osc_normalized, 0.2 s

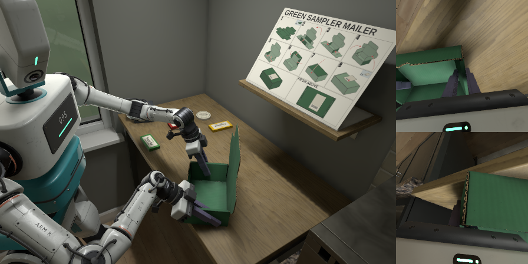R 607 -104 26, 79 -9 -61, 12 99 1, 9. L 590 126 46, 36 -6 -93, 12 99 -2, 23. Base. Camera 506 -677 775, 4 83 -56, 100 -4 2

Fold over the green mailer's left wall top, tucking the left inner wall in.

[0.000, 0.000, 0.000, 0.000, 0.000, 0.000, 0.92, 0.097, 0.000, 0.005, -0.030, -0.257, -0.002, 0.79, 0.000, 0.000, 0.000]
